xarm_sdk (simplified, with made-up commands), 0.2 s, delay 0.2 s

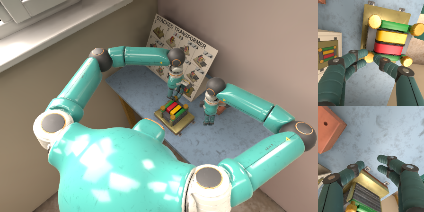R 402 -178 75, -1 0 -100, -94 -34 1, 25, tips 0 -22 145, 12 21 147, -12 20 146. L 442 -7 114, -11 -3 -99, -93 34 9, 11, tips 0 13 145, 12 -14 147, -12 -17 146. Base. Camera -96 -183 916, 48 24 -84, 37 -93 -6
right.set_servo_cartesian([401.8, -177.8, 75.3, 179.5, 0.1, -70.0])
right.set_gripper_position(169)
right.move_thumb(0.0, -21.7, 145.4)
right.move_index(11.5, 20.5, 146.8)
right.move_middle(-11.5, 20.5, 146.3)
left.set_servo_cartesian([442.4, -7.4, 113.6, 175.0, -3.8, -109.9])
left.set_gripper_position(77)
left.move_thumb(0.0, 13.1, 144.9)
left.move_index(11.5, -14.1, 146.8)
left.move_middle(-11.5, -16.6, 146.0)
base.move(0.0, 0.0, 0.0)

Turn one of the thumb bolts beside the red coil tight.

right.set_servo_cartesian([401.6, -177.5, 75.6, 179.5, 0.1, -70.0])
right.move_thumb(0.0, -21.6, 145.3)
right.move_index(11.5, 20.2, 146.7)
right.move_middle(-11.5, 21.1, 146.4)
left.set_servo_cartesian([443.7, -3.7, 112.4, 178.0, -6.2, -146.7])
left.set_gripper_position(0)
left.move_thumb(0.0, -0.2, 138.8)
left.move_index(11.5, -3.0, 142.7)
left.move_middle(-11.5, -5.8, 142.1)
base.move(0.1, 0.0, 0.0)
